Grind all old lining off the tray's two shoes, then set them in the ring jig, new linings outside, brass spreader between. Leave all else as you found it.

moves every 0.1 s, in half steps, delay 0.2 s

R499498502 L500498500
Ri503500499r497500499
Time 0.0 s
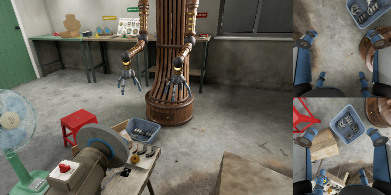C528 R453668618500600500591500458195t500390679i609500679m500609679r391500679e487581715 L557679602500600500410500543195t500610679i610500679m500390679r390500679e597588696

R502498501i513500494r487500494
Ri523500489r477500489 L500498503
Ri526500486r474500486
Ri522500486r478500486
Ri516500488r484500488
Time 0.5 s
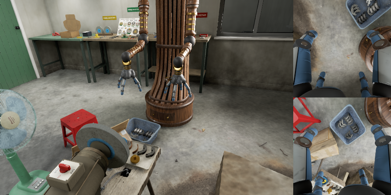C528 R453668618500600500591500457195t500390679i630500670m500609679r370500670e487581715 L557679602500600500410500543195t500610679i610500679m500390679r390500679e597588696

hold
hold
hold
R499494502 L500494500
R499480502e498480496 L500480500e498482496
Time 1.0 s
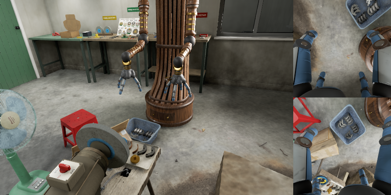C528 R453668618500600500591500457195t500390679i646500658m500609679r354500658e487581715 L557679602500600500410500543195t500610679i610500679m500390679r390500679e597588696

R502462501e498462496 L500462503e500464497
R502452501e501454496 L500452503e500456497
R500452503e501458496 L500452503e500458497
R500458503e499458494 L499458502e498460496
R499470502e497456493 L499470502e497458493
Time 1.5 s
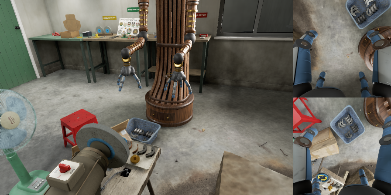C528 R453658618500600500591500458195t500390679i646500658m500609679r354500658e487573715 L557670602500600500409500543195t500610679i610500679m500390679r390500679e597580696

hold
hold
hold
hold
hold
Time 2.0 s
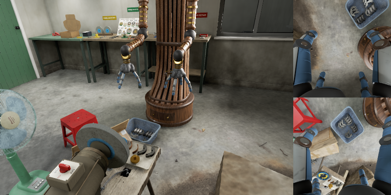C528 R453655618500600500591500457195t500390679i646500658m500609679r354500658e487567715 L557666602500600500410500543195t500610679i610500679m500390679r390500679e597575696

R485484556499516502500t500504500m500497500 L487480501510498507500
R467472612498532503500t500509500m500491500 L472462498520496517500
R460470639495538504500t500512500m500488500 L466454496525496520500
R460470636495538504500t500510500m500489500 L467454498525496520500
R460472636496538502500t500507500m500489500 L467456498525496520500
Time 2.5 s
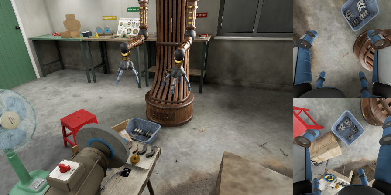C528 R446649639497600497579501438178t500401679i646500658m500599679r354500658e488573734 L551659602489598514409484539195t500610679i610500679m500390679r390500679e595574690

R461472634499538502500t500505500m500489500 L466458496528494520500
R461472634498538503500t500505500m500489500 L466458496528494520500
R461470634496538502500t500506500m500489500 L468458497525496520500
R460470636496538502500t500507500m500489500 L467458498525496520500
R460470636496538502500t500508500m500489500 L467458498525496520500
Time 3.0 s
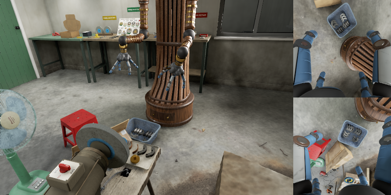C528 R437642671493600495555499417155t500409679i646500658m500585679r354500658e489575768 L542649602472590534412462529195t500610679i610500679m500390679r390500679e591572677

R460470636494538501500t500508500m500489500 L468458497525496520500
R461470634494538501500t500508500m500489500 L468458497525494520500
R462470633494536501500t500508500m500488500e532470586 L467458498525494520500
R464470634494536501500t500508500m500488500 L468460500525496520500
R462470633494538501500t500508500m500488500 L470460498525496520500
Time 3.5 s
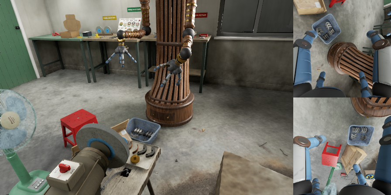C528 R426634707490599492523495403127t500422679i646500658m500568679r354500658e497568795 L532637602455573551421441514195t500610679i610500679m500390679r390500679e587567665

R462470633494538501500t500508500m500488500 L468460497525496520500
R463470631494536501500t500511500m500487500 L467458498525496520500
R465472622494534501500t500512500m500494500 L468462500523496519500
R480482577496522499500t500512500m500494500 L483476500515496510500
R495494528t500513500m500496500 L494492501505498503500
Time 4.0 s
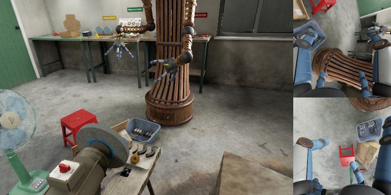C528 R415626744486598490486488402093t500438679i646500658m500551679r354500658e510560809 L522625601440548564434425494195t500610679i610500679m500390679r390500679e583562655

R500500503502500501500t500513500
Rt500507498i499500501m500488497r501500501
Rt500502500i500500499m500499500r500500499
Rt500502500m500501500
Ri501500499r499500499 L503498502
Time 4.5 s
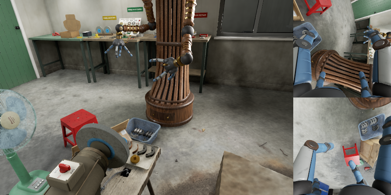C528 R415626745486598490485488402071t500451678i645500658m500542678r355500658e512560810 L521624601440547565434425493195t500610679i610500679m500390679r390500679e583562654

Rt500502500 L502498504e508502499
hold
hold
R502498501 L502498501
hold
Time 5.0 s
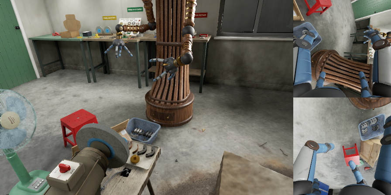C528 R415626745486598490486488402074t500453679i646500657m500547679r354500657e512560810 L522624602440547564434425493195t500610679i610500679m500390679r390500679e584562654

B501502502
B503507506
B506515512
B510523518
B513531525
B516538531
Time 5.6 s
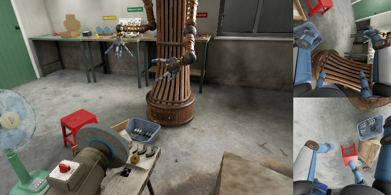C528 R419626736487599489489488401074t500453679i646500657m500547679r354500657e514560804 L530624596438548562434425491195t500610679i610500679m500390679r390500679e591562650

B518544536
B520549541
B522554545
B523558548
B524561550
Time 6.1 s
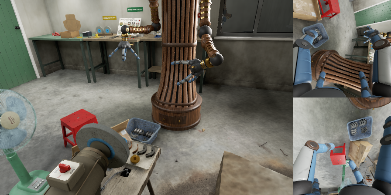C528 R441626698488599488503488401074t500453679i646500657m500547679r354500657e525560778 L571624575430547553436425482195t500610679i610500679m500390679r390500679e623562638

B525564552
B526565554
B526565554
B525568556
B525565551
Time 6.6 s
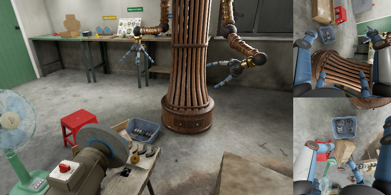C528 R478626653492598485522487403074t500453679i646500657m500547679r354500657e546560746 L629622558421548538440425470195t500610679i610500679m500390679r390500679e670561627

B526563548
B524558547
B521550542
B516546539
B513537531
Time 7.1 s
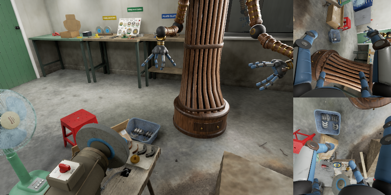C528 R527624614492598484540489409074t500453679i646500657m500547679r354500657e572560719 L694625548414546523449425459195t500610679i610500679m500390679r390500679e716562627

B512529526
B511524522
B509519516
B505511509
B502502503
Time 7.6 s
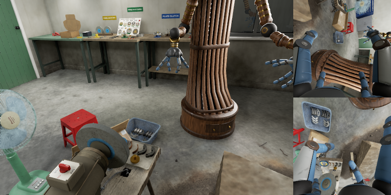C528 R551625599494598484549488413074t500453679i646500657m500547679r354500657e587560710 L724625550413547514452425454195t500610679i610500679m500390679r390500679e739562630

B503495500
B508489499
B514484499
B519480500
B524475500
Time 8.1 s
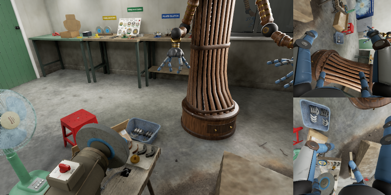C528 R547625595495598483549488413074t500453679i646500657m500547679r354500657e584560705 L720624547413547514452425454195t500610679i610500679m500390679r390500679e737562626

B528470500
B532465499
B535461499
B538457499
B541454500
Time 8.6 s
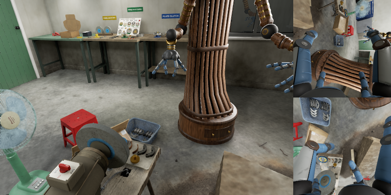C528 R534625576495598483549488413074t500453679i646500657m500547679r354500657e571560686 L706624527413547514452425454195t500610679i610500679m500390679r390500679e723562607

B543451500
B545450499
B547448499
B548447499
B548447499
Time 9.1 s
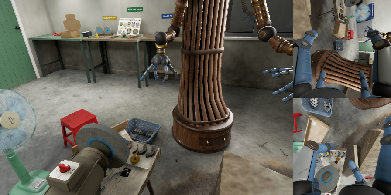C528 R513625547495598483548488413074t500453679i646500657m500547679r354500657e550560657 L685624498413547515452425454195t500610679i610500679m500390679r390500679e702562577

B547447499
B549446499
B551446500
B545452499
B540457499
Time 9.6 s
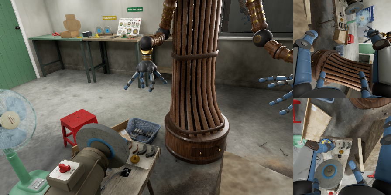C528 R488625513495598483548488413074t500453679i646500657m500547679r354500657e528558628 L659624464413547515451425455195t500610679i610500679m500390679r390500679e679563548

B536459500
B533460498
B530463499
B527468500
B523474500
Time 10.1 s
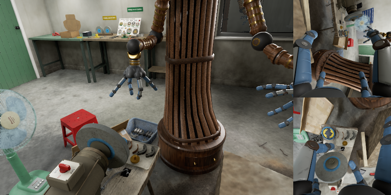C528 R472626491495599484548488413074t500453679i646500657m500547679r354500657e510560601 L643625441413547515451425454195t500610679i610500679m500390679r390500679e662562521

B518480500
B514485500
B509491500
B504496500
hold
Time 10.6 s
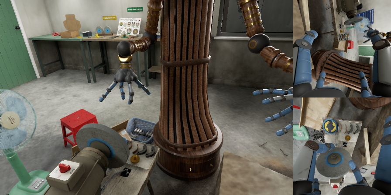C528 R464626480495599484548488413074t500453679i646500657m500547679r354500657e502559591 L635624430413547515451425455195t500610679i610500679m500390679r390500679e653562510

hold
hold
hold
hold
R518548488503504502500t500504500m500496500
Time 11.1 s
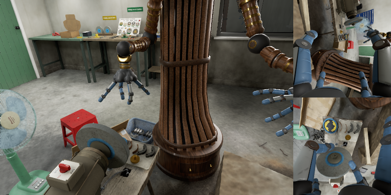C528 R464625480495598483548488413074t500453679i646500657m500547679r354500657e501560590 L635624430413547515452425455195t500610679i610500679m500390679r390500679e653562510

R536596477505508503500t500510500m500490500
R545614471507508505500t500512500m500488500
R545612471507508505500t500512500m500488500
R545612471507510505500t500512500m500488500
R547612472507510505500t500512500m500488500
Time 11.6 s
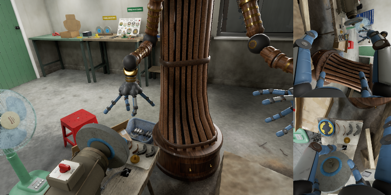C528 R472649474491599489543494410051t500465679i646500657m500536679r354500657e504564582 L635624430413547515451425455195t500610679i610500679m500390679r390500679e653562510

R547612472507508505500t500504498i499500501m500494497r501500501
R545612471507508505500t500512494i495500504m500481491r505500505
R545612471507510505500t500502500i499500500m500497500r501500500
R544612472505510503500t500509497i498500502m500489496r501500501
R542610471505508503500t500514493i494500505m500481489r503500502
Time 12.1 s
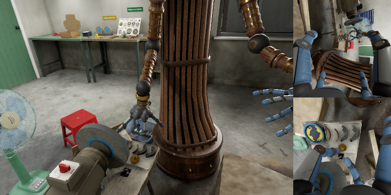C528 R484680466486599497534502406018t500480675i643500660m500518674r357500660e508571564 L635624430413547515451425455195t500610679i610500679m500390679r390500679e653562510

R541602473504508505500t500498501i502500498m500503501r496500496
R526562484502504504500t500502499i498500501m500496498r499500499
R510518497t500489507i506500495m500515510r495500496
hold
hold
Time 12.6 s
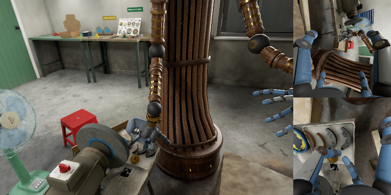C528 R492701461483598501529506405011t500483675i643500660m500514674r356500659e512575547 L635625430413547515451425455195t500610679i610500679m500390679r390500679e653562510

hold
Rt500499500m500502500
R500512500
R500536503501502498500
R500548503
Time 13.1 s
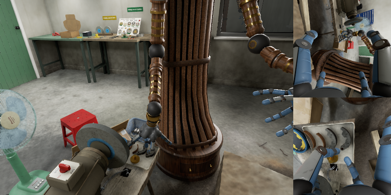C528 R492702461483599501529506405026t500477679i646500657m500523679r354500657e512575547 L635624430413547515452425455195t500610679i610500679m500390679r390500679e653562510

R500542503
R499532502
R499526502
R500518500
R500508503
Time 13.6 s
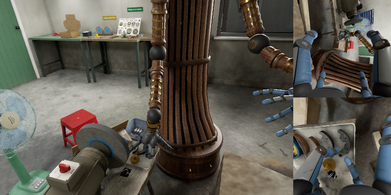C528 R492713461484599502528506404027t500477679i646500657m500523679r354500657e514575538 L635624430413547515451425455195t500610679i610500679m500390679r390500679e653562510

hold
hold
hold
Rt500505500m500496501
hold
Rt500505500m500496500
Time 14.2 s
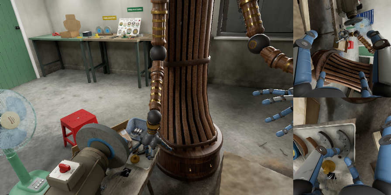C528 R492714461484599502528506404025t500478679i646500657m500523679r354500657e514575537 L635624430413547515452425455195t500610679i610500679m500390679r390500679e653562510

Rt500505500m500494500
Rt500505500m500495500
Rt500505500m500495500
Rt500502499m500498499
Rt500505497i497500503m500494496r503500503
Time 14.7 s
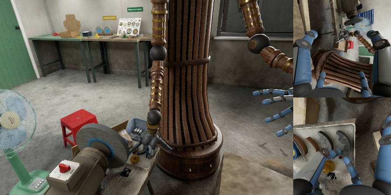C528 R492714461484599501528506404012t500484680i646500657m500516680r354500657e514575538 L635624430413547515452425455195t500610679i610500679m500390679r390500679e653562510

Ri493500506r506500505
Ri492500507m500493497r508500506
Rm500494498r506500505
Ri496500503r506500505
Ri498500501r507500505
Rr503500502
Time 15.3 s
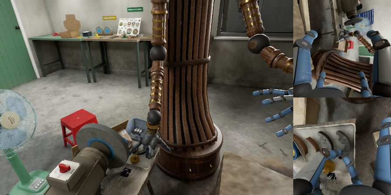C528 R492714461484599502528506404011t500484679i638500664m500516679r362500664e514575537 L635624430413547515451425455195t500610679i610500679m500390679r390500679e653562510

Ri498500501r500500499
Ri495500503r501500500
hold
hold
R499490502498504499500
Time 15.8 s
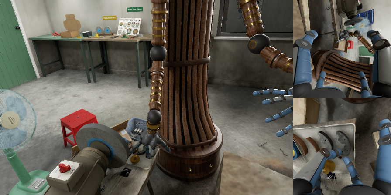C528 R492714461484599502528506404011t500484679i633500667m500516679r367500667e514575537 L635624430413547515452425455195t500610679i610500679m500390679r390500679e653562510

R499480502498508496500
R498474503497518490500
R497474505496532485500
R495474504496538482500
R495476504496536482500
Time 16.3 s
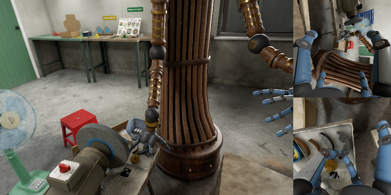C528 R492709462491600501515502401011t500485679i632500668m500516679r368500668e513575542 L635624430413547515452425455195t500610679i610500679m500390679r390500679e653562510

R496484502496522488500
hold
Rt500505498i498500501m500493496r502500502
Ri497500502r503500502
R502498501500500500500i496500503r504500503
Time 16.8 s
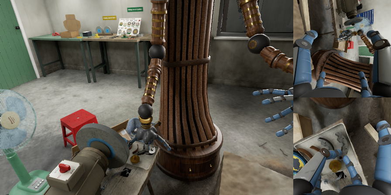C528 R491706462500600500498500400011t500485679i632500668m500516679r368500668e513575544 L635624430413547515451425455195t500610679i610500679m500390679r390500679e653562510

R504494498500504500500r504500502
R506490495500510500500i497500502r503500502
R509488491501512498500
R509488491501512498500
R509486491500510500500
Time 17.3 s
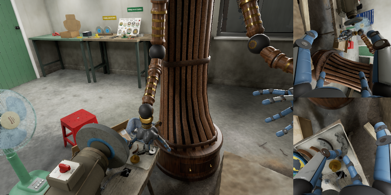C528 R493704460500600500491500400011t500485680i627500671m500515679r373500671e513575544 L635624430413547515451425455195t500610679i610500679m500390679r390500679e653562510

R507488493500510500500
R505492496
hold
hold
hold
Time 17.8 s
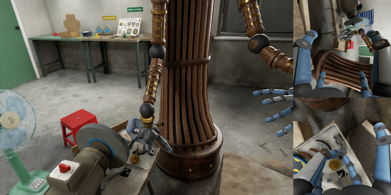C528 R494702459500600500485500401011t500485680i627500671m500515679r373500671e514575544 L635624430413547515451425455195t500610679i610500679m500390679r390500679e653562510

R493498493500496503500t500508495i498500501m500489494r502500501
R484498484502490504500t500510495i494500503m500488494r505500503
R482498480502486504500i492500504r506500503
R482498480503486507500t500509495i492500504m500488493r507500503
R481496479503486507500r505500502
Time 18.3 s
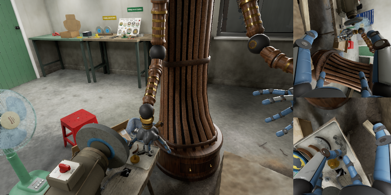C528 R491703456498600502491501400010t500485679i622500674m500515679r377500674e514575540 L635624430413547515451425455195t500610679i610500679m500390679r390500679e653562510

R481498482503488507500i496500502r505500502
R482498480501488506500
R483498483501486506500
R481496482503486507500
R483496483503488507500
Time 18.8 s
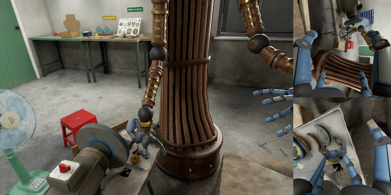C528 R486703451492600503504503400009t500485679i616500677m500515678r383500676e515575533 L635624430413547515451425455195t500610679i610500679m500390679r390500679e653562510

R490498490
R497498498499498502500
hold
hold
R507498500501508513500
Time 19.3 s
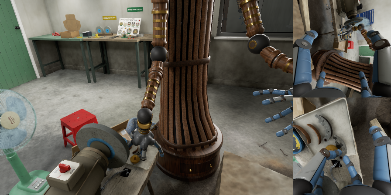C528 R484703448489599503510504401009t500485679i616500677m500515678r384500676e515575530 L635624430413547515451425455195t500610679i610500679m500390679r390500679e653562510

R513498499503514524500
R517498497502516528500
R515500496503518527500
R515502496505520528500
R513504495508518527500
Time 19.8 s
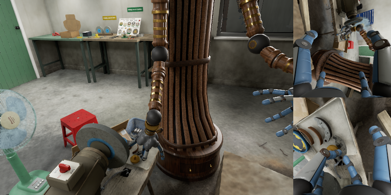C528 R486703448471595507497506400009t500485679i616500677m500515678r384500676e517575527 L635624430413547515451425455195t500610679i610500679m500390679r390500679e653562510

R513504492510518524500
R511504491511516520500
R506502495506510512500
hold
hold
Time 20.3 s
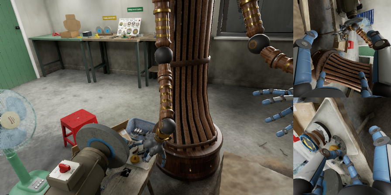C528 R488704446454587519480511403009t500486679i616500677m500515678r384500676e521573510 L635625430413547515451425455195t500610679i610500679m500390679r390500679e653562510

hold
hold
R502498501m498488494r501500501 L499502502
Re501510506 L499506502e502504494
Re501518513 L500512503e502512494
